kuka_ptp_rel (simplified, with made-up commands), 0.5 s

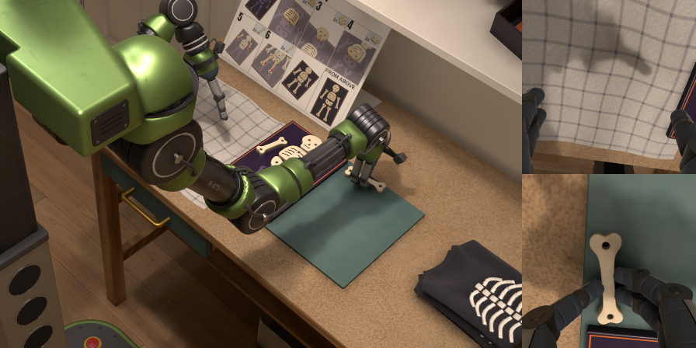R joints 4 29 66 12 -56 161, 711 -248 826, 0 0 -100, -98 -21 0, 9, tips 0 -14 144, 12 12 146, -12 12 146. L joints -1 14 103 42 -107 113, 540 139 913, -1 0 -100, 9 -100 0, 126, tips 0 75 145, 12 -74 147, -12 -74 147. Torso joints 627. Base. Camera -484 -903 2248, 53 43 -73, 69 -72 7

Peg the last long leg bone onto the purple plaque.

R: PTP_REL {A1 -1.17, A2 -3.74, A3 12.39, A4 4.92, A5 -10.60, A6 -7.22}
R: GRIP(0.0)
L: PTP_REL {A1 0.00, A2 -0.02, A3 0.05, A4 0.01, A5 -0.02, A6 0.01}
